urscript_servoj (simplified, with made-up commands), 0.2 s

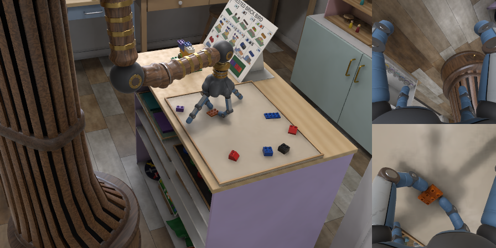R joints -26 -11 51 98 8 -92 90, 421 -469 792, 0 0 -100, -40 -92 0, 39, tips 0 -30 163, 146 0 157, 0 29 163, -145 0 159. L joints -32 24 105 68 -26 -64 85, 429 492 641, 0 0 -100, 85 -53 0, 195, tips 0 110 179, 110 0 179, 0 -110 179, -110 0 179. Torso joints 571. Base. Camera -848 -930 1787, 71 33 -62, 46 -89 5
right: servoj([-0.4532, -0.1856, 0.8860, 1.7173, 0.1428, -1.5971, 1.5622])
right: rq_move(204)
right: set_thumb([0.000, -0.030, 0.163])
right: set_index([0.146, 0.000, 0.157])
right: set_middle([0.000, 0.029, 0.163])
right: set_ring([-0.145, 0.000, 0.159])
left: servoj([-0.5545, 0.4185, 1.8316, 1.1955, -0.4488, -1.1226, 1.4869])
left: rq_move(0)
left: set_thumb([0.000, 0.110, 0.179])
left: set_index([0.110, 0.000, 0.179])
left: set_middle([0.000, -0.110, 0.179])
left: set_ring([-0.110, 0.000, 0.179])
set_torso([0.571])
set_base([0.000, 0.000, 0.0000])

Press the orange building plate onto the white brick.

right: servoj([-0.4526, -0.1857, 0.8847, 1.7129, 0.1425, -1.5912, 1.5626])
right: rq_move(205)
right: set_thumb([0.000, -0.029, 0.163])
right: set_index([0.146, 0.000, 0.158])
right: set_ring([-0.145, 0.000, 0.158])
set_base([0.000, 0.000, 0.0002])
